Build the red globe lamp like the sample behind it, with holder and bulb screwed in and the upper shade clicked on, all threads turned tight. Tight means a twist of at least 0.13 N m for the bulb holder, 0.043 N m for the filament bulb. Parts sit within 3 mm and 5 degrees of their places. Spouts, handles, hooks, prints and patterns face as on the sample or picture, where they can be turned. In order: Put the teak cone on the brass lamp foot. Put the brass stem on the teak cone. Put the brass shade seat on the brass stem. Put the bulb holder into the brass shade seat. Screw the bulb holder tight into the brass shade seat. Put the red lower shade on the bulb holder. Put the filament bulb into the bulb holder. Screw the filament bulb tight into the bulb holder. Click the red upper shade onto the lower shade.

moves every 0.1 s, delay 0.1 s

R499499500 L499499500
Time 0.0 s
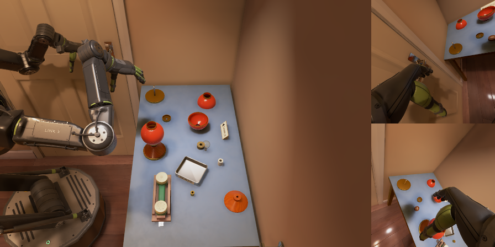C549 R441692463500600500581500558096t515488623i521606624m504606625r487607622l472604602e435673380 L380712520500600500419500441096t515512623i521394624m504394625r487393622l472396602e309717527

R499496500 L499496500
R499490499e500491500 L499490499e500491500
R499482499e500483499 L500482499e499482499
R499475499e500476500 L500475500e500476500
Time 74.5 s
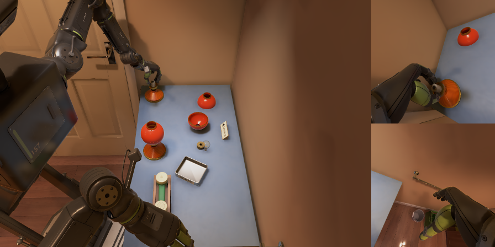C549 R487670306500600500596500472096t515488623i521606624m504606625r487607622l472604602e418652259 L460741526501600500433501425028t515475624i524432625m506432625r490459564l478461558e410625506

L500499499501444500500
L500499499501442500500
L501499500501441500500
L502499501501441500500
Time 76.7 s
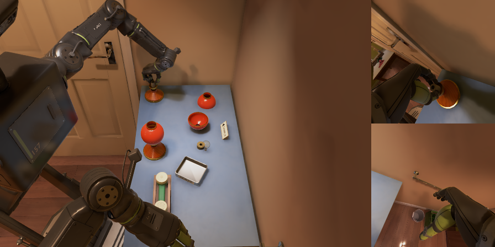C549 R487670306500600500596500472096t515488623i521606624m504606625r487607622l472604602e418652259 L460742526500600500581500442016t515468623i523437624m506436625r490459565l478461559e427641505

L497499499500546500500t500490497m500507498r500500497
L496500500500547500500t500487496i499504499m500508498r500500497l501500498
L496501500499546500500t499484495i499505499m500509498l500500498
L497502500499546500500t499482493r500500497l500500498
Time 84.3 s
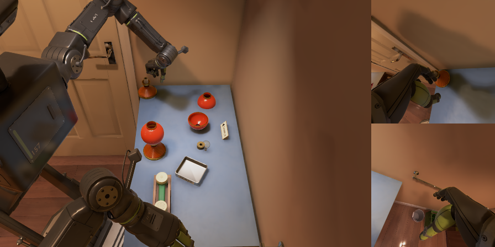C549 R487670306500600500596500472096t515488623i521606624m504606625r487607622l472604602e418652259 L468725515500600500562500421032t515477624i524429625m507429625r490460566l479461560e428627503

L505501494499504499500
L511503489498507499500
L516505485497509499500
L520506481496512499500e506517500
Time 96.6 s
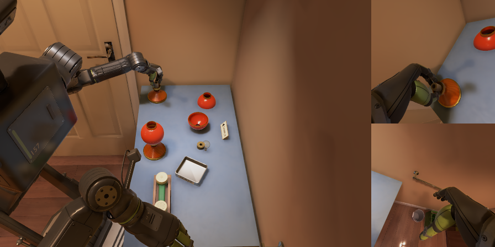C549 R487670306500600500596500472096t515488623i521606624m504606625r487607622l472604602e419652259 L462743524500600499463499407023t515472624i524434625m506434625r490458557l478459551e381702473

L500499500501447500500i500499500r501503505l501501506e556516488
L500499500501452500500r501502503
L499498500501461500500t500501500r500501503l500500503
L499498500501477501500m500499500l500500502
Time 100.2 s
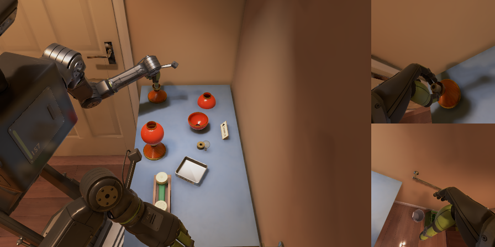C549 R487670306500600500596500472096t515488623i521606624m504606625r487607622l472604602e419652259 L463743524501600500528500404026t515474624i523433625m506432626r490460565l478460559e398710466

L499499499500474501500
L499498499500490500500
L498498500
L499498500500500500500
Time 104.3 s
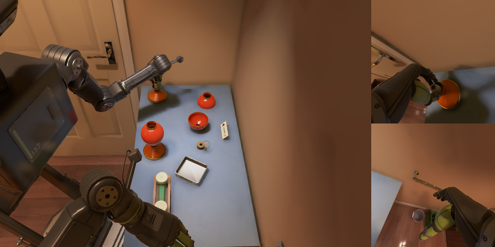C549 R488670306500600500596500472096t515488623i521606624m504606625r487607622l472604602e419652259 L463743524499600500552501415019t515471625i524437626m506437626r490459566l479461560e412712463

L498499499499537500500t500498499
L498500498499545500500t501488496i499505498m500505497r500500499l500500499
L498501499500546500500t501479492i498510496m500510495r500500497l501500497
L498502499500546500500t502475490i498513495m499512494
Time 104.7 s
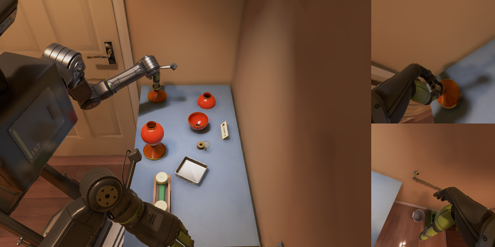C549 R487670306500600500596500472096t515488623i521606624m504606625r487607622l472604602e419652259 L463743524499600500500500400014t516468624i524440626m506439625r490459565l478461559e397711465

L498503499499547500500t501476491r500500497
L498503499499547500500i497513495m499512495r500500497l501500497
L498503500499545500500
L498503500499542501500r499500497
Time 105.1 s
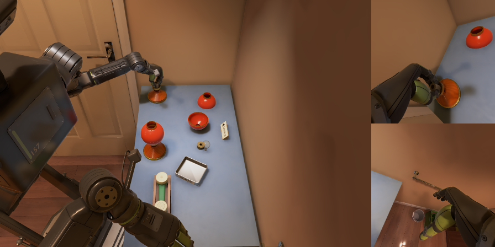C549 R487670306500600500596500472096t515488623i521606624m504606625r487607622l472604602e419652259 L463744524500600501436500423011t516467624i524441625m505440625r491459562l479461556e379702472

L498503500499532501500r499500497l500500498
L498503500499516500500
Lr500499497l500499498
hold
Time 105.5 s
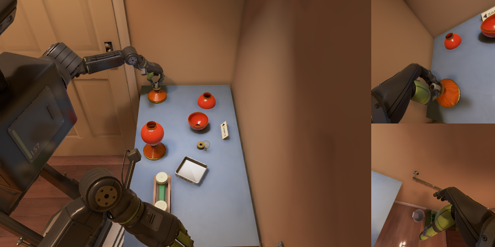C549 R487670306500600500596500472096t515488623i521606624m504606625r487607622l472604602e419652259 L463743524500600501412500452011t516467624i524441625m505440625r490460559l479461553e372691481

hold
L498500500t500487496i499507498m500507497
L498498500500497500500t500499500i500501500m500501500r500501501
L498498500500489500500t500502500i500498500m500498500l500501501
L499498500500480500500t500504500i499496500m500496500
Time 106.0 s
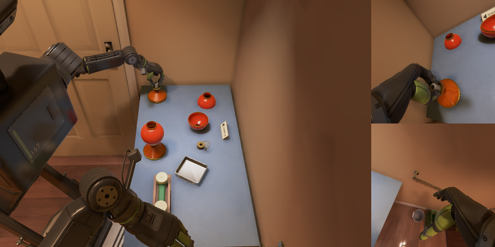C549 R487670306500600500596500472096t515488623i521606624m504606625r487607622l472604602e419652259 L463743524500600501413501451013t516468624i524440626m505439625r490459557l479460552e372691481

L499499500500466500500t500506500i500493500m500494500r500500502l500500502
L500499500500453500500t499506500i500493499m501494500r500500502l501501502
L501498500501447500500t499503500m501496500r500499504l500499504
L501498500501445500500i500499500m501499500r500500504l500500503
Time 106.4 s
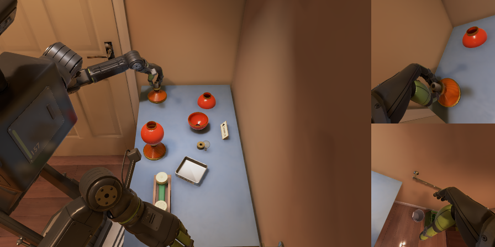C549 R487670306500600500596500472096t515488623i521606624m504606625r487607622l472604602e419652259 L462743524500600499445499416025t516473624i524433625m505433625r490460559l479461554e379702472

L501498500501445499500r500500504l500500502
L501498499501446500500r500501503l500500502e557513486
L500498500501453500500r500500502
L500498501501461500500r500500502l500500502
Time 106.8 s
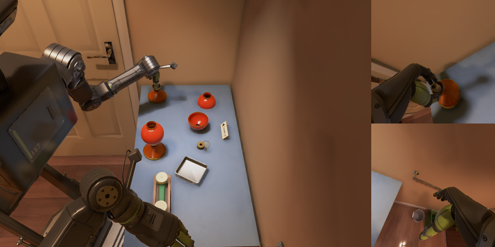C549 R487670306500600500596500472096t515488623i521606624m504606625r487607622l472604602e419652259 L462744524501600499522499403027t515474624i524432625m506432625r490460564l478461557e401712463

L499499500501477501500
hold
L499498500500499500500
hold
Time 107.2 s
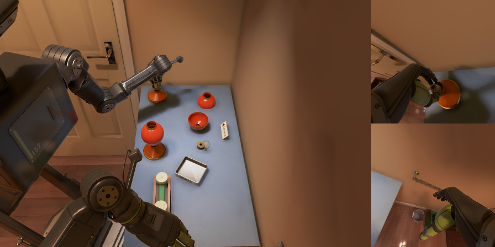C549 R488670306500600500596500472096t515488623i521606624m504606625r487607622l472604602e419652259 L463744524500600501556501417027t515474624i524432625m506432625r490460566l478461559e413712462

L500498499500501500500t500495500i500506500m500506500
L500499499500507500500t500497500i500503500m500501500
L499498499500516500500t501491498i499505498m500504498r500500499l501500499
L498498500499529500500t500497500i500506500m500505500r499500500l501500500
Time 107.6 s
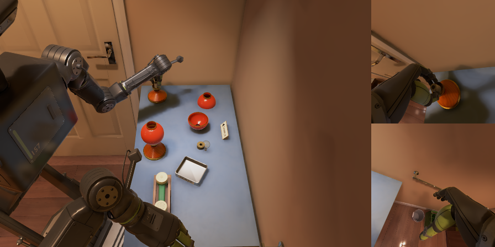C549 R488670306500600500596500472096t515488623i521606624m504606625r487607622l472604602e419652259 L463743524500600500553500415020t515471624i524436626m506436625r490460566l478461559e413712462

L498498500499540500500t500500501i500504500m500504500
L498499499500545500500t499503501m500503501r500500501l500500501
L498500499500546500500t500497499m500500499
L499501499499548500500t501487496i499506498m500505498r500499498l500500499
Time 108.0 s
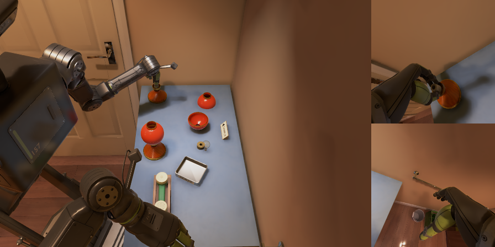C549 R487670306500600500596500472096t515488623i521606624m504606625r487607622l472604602e419652259 L463743524500600500503500400017t515471625i524439626m506439625r490460566l479461559e396711464

L499502499499548500500t502478492i498511496m500509496r500500497l501500497
L499502498499546500500t502476491i498513495m500510495
L499503499499544500500t502477492i498513495m499510496r500500497l501499497
L499503499499540500500t502478492r500500497
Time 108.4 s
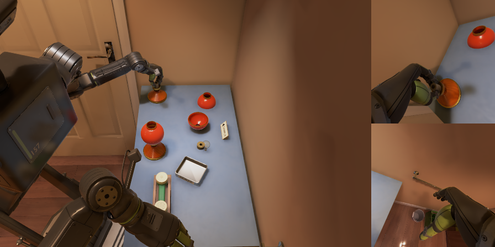C549 R487670306500600500596500472096t515488623i521606624m504606625r487607622l472604602e419652259 L462744524499600500438500422013t515468623i524440625m506440624r490460564l479461557e378702472

L498503499499527500500i497512496m499511496l500500498
Lr500500497l500500498
L499502499500502500500
Lr500499497l500499498
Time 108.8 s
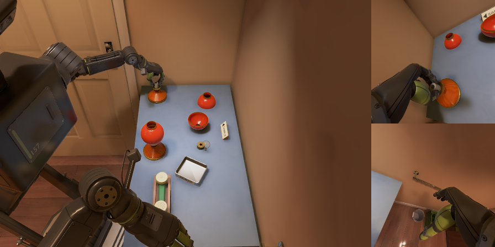C549 R487670306500600500596500472096t515488623i521606624m504606625r487607622l472604602e419652259 L463743524500600500412500452012t515467623i524440625m505440624r490460561l479460555e373692480

Lt502481493i498510496m500509496r500500498
L498501499499499501500t501492498i499504499m500504499r500500499
L498498499499497501500t500501500i500499500m500499500r500500502l500501501
L499498500500491500500t500503500i500497500m500497500r500500502
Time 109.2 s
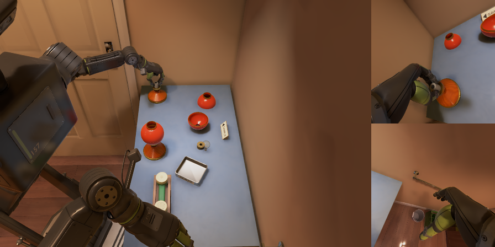C549 R487670306500600500596500472096t515488623i521606624m504606625r487607622l472604602e419652259 L462743524500600500412500452013t515468624i524439625m505440625r490460558l479459553e372692480

L499498499500483500500t500505500i500496500m500496500
L499498499500469500500t500505500i500494500m500494500r500500502l500500502
L500499499501455500500i500495500m501495500
L501499500501447499500r500500502
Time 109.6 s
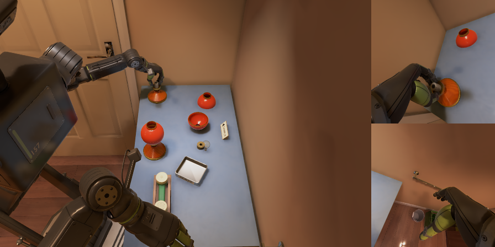C549 R487670306500600500596500472096t515488623i521606624m504606625r487607622l472604602e419652259 L462743524500600500434499425023t514473624i524434625m505434625r490460561l478460555e375698475

L501498500501446499500r500500502l500500502
L500498500501446500500t501500501r500500502
L500499500501445500500m500500501r500500502
L500499500501451500500r500500502l501500502e554506491
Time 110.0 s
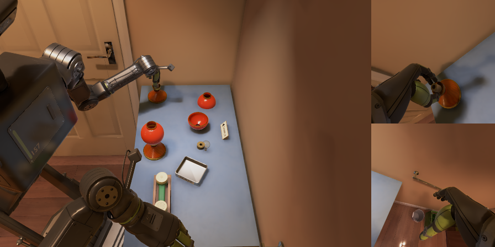C549 R487670306500600500596500472096t515488623i521606624m504606625r487607622l472604602e419652259 L462743524500600500508500400027t515474624i524432625m506432625r490460563l478460557e395711463

L500498500501458500500r500500502
L500498500500474500500r500500502
L499499499500490501500l500500501
hold
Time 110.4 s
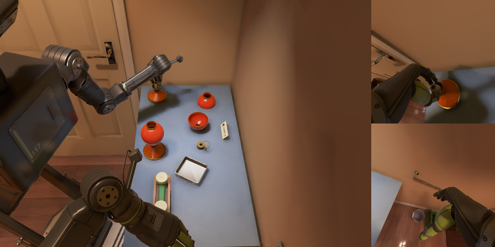C549 R488670306500600500596500472096t515488623i521606624m504606625r487607622l472604602e419652259 L463743524500600500556500417027t515474625i524432625m506432626r490460566l479461559e414713460

hold
Lt500496500i500503500m500504500
L500499500500506500500t500494500i500511500m500511500
L500498500500513500500m500506500
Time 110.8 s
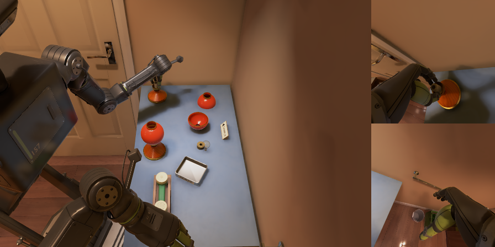C549 R487670306500600500596500472096t515488623i521606624m504606625r487607622l472604602e419652259 L463743524499600500555501417023t515472625i524433625m506434626r490460566l479461559e414713460

L499498499499526500500t500495500i499506500m500506500
L498499499499538500500t500496498i499501499m500503498
L498501499499545500500t501487496i498504498m500508496r500500498l500500499
L498502499499547500500t501479492i498509496m500511494r500500497l501500497
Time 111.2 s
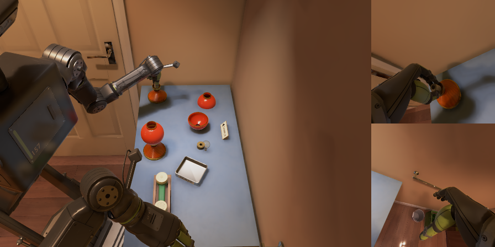C549 R487670306500600500596500472096t515488623i521606624m504606625r487607622l472604602e419652259 L463743524499600500514500401015t516470625i524440625m506439626r490460566l479461559e404713461

L498502499499546500500t501474490i498512496m499513494
L498503499500547500500r500500497
L498503499499547500500t500476491i498511496r500500497l500500498
L498503499499545500500l500500498
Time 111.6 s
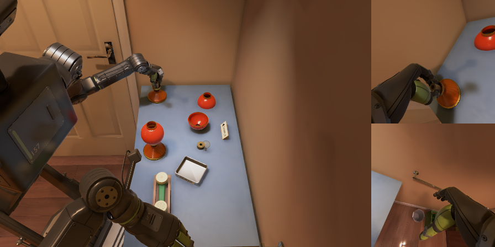C549 R487670306500600500596500472096t515488623i521606624m504606625r487607622l472604602e419652259 L463744524500600501447500415011t517467624i524441625m505440625r491460562l479461556e384707467

L498503499499541500500r500500497l500500498
L498503500499529500500r500500497l500499498
L498503500499513500500
Lr499499498l500499498
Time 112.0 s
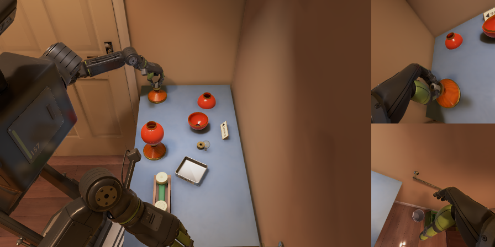C549 R487670306500600500596500472096t515488623i521606624m504606625r487607622l472604602e419652259 L463744524500600501412501452011t516467624i524441625m505440625r491460559l479460553e373694479

hold
Lt500478492i498510497m500512495
L498501500t500489497i499505499m500506498
L498498500500498501500t500501500i500499500m500499500r501501501l500500501
L498497500500492501500t500503500i500498500m500498500
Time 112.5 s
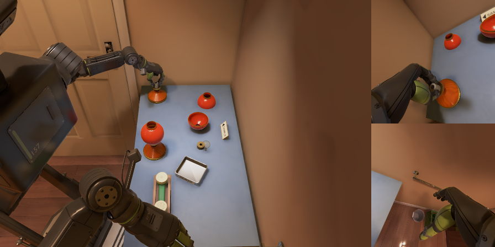C549 R487670306500600500596500472096t515488623i521606624m504606625r487607622l472604602e419652259 L463743524501600501412501452012t516468624i524440625m505440625r490459558l478459552e373693479

L499498500500484500500t500504500i500496500m500496500
L499498500500472500500t500506500i500494500m500494500r500500502l500500502
L500498499500458500500t500504500i500494499m501494499r499500503
L500498499501448499500i500496500m501496500r499501503
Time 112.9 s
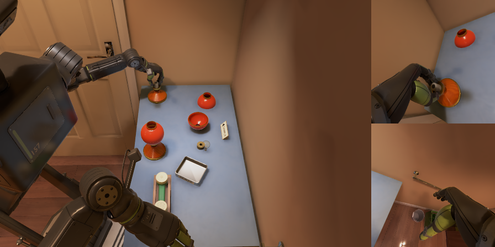C549 R487670306500600500596500472096t515488623i521606624m504606625r487607622l472604602e419652259 L462743524499600500431500427023t516473624i524435625m505434626r491460559l478459554e375699475

L501499500501445499500t499501500m501499500r500500502l501502503
L501499500501445500500r500500502l501502503
L501499500501445500500r500500502l501501504
L500498500501450500500r500500502l500500502e555506490
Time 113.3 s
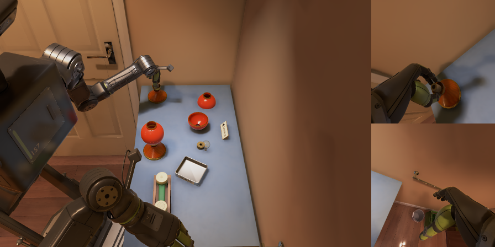C549 R487670306500600500596500472096t515488623i521606624m504606625r487607622l472604602e419652259 L462743524500600500504500400027t515474624i524432625m506432625r490460562l479461557e395712463

L500498500501456500500r500500502l500500502
L499498500501470500500
L500499499500487500500r500500502
L499499500r500499501
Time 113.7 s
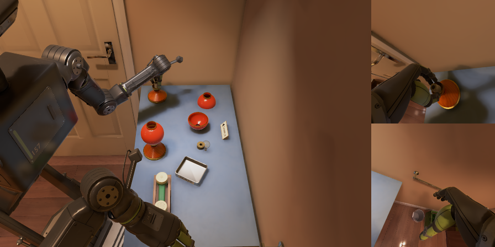C549 R488670306500600500596500472096t515488623i521606624m504606625r487607622l472604602e419652259 L463743524500600501556500417027t515475624i524432625m506432625r490461565l479461559e414713459

Lr500499501
L499498500500500500500
L499499499
L499499499500502500500t500494500i500508500m500507500
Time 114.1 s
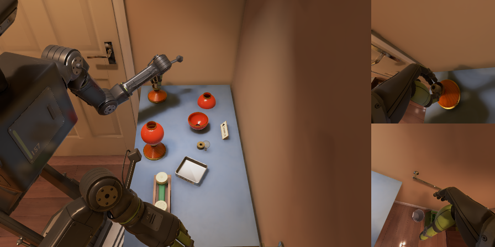C549 R487670306500600500596500472096t515488623i521606624m504606625r487607622l472604602e419652259 L463743524500600500556500417027t515475624i524432625m506432625r490460566l479461559e415713460

L499499499500508500500t500498500i500502500m500501500
L499499499500516500500t501489498i499506499m500505498r500500498l500500499
L499499499500529500500t500496500i500506500m500505500r499500500l501500500
L499498499499541501500t500500501i500505500m500504500l500500501
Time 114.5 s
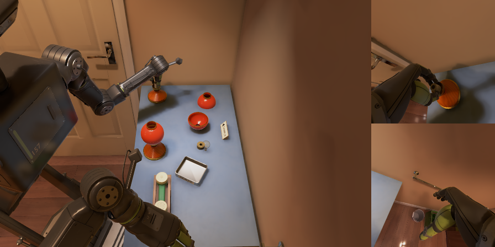C549 R487670306500600500596500472096t515488623i521606624m504606625r487607622l472604602e419652259 L463744524500600500541500409017t515469624i523437625m506436624r490460565l479461559e412713459

L498498500499546501500t500502501i500499500m500499501r500500501l500500501
L498501499499547500500t500491497i499503498m500502498r500500499l500500499
L499502499500548500500t502481493i498508496m500507496r500500497l501500497
L499501499500547500500t502476491i498512496m500510495r500500497
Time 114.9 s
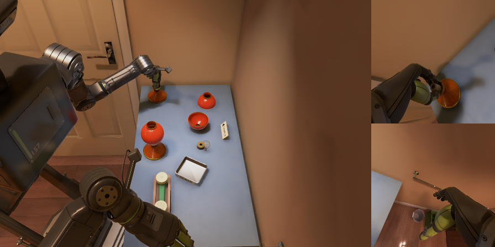C549 R487670306500600500596500472096t515488623i521606624m504606625r487607622l472604602e419652259 L463744524499600500474500403015t516468624i524438625m506438625r490460565l479461559e393711463

L499501499499546500500t502479492i498512496r500500497l501499497
L499501500499544500500t502479492i498513496m500510496r500500497
L498502500499539500500l501500498
L499502500499525500500i498512496r500500497l500500498
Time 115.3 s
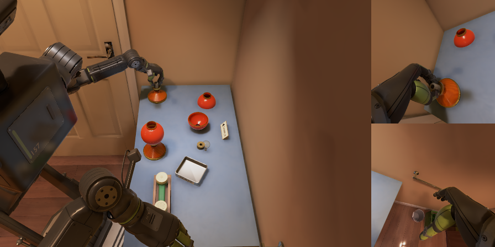C549 R487670306500600500596500472096t515488623i521606624m504606625r487607622l472604602e419652259 L462744524499600501420500439012t515467623i524440625m506439624r490460561l479460556e377700474

L499502499499509500500l500500498
hold
Lm499510496r500499497l500499498
L499501499t502482494i498509497m499508497r500499498
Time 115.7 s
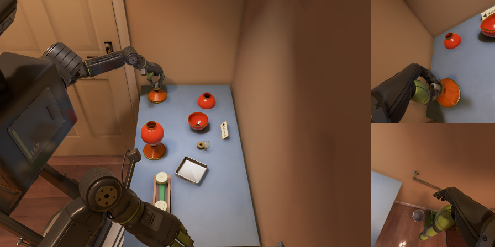C549 R487670306500600500596500472096t515488623i521606624m504606625r487607622l472604602e419652259 L462744524500600501412500452012t515467623i524440625m506439624r490460559l479460554e373695479

L499499499t501493498i499504499m500503499r500500499l501500500
L499497500500497500500t500501500i500499500m501499500r500501502l500501501
L499496500500490500500t500503500i500497500m501497500
L499497499500482500500t500505500i500496500m500495500
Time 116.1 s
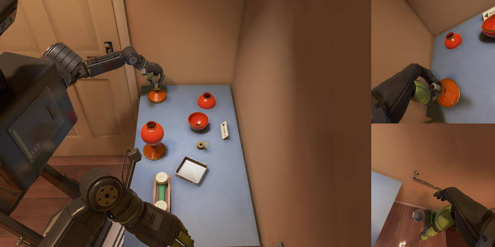C549 R487670306500600500596500472096t515488623i521606624m504606625r487607622l472604602e419652259 L462744524500600500414500449015t515468624i524438625m507438625r490460559l479460553e373695478

L500497499500468500500
L500498499501454499500i500498500m500498500
L501498500501447499500i500498500l501500501
L501499500501445500500i500498500r500500502l501500502
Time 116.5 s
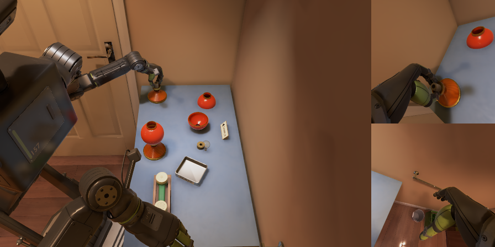C549 R487670306500600500596500472096t515488623i521606624m504606625r487607622l472604602e419652259 L462743524500600500452500412023t515473624i524435625m506434625r490460559l478461553e380704470

L501499500501445500500t500501500i500498500m500499500
L500499500501446500500t500501501m500499501r500499504l500500502
L500498500501451500500r500499504l500500502
L500498500501460500500e545498497
